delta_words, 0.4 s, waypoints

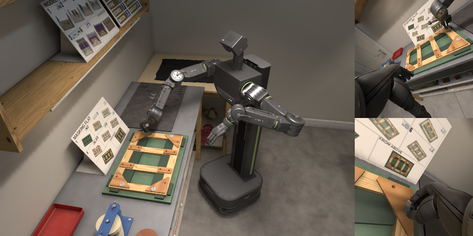R -250 1181 1440, 0 100 0, -80 0 60, 7, tips 11 28 104, 20 47 105, 5 48 105, -8 36 47, -18 35 43. L 180 1017 1148, 0 100 0, 97 0 23, 81, tips 13 10 103, 18 -89 104, 3 -90 105, -11 -90 102, -24 -88 86. Base. Camera 1243, -2 60 80, 100 3 0

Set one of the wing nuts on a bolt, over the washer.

R right 0 tipaway 0 open 6t500496500i500503500m500504500r500500500l500499501 L right 0 B500500500
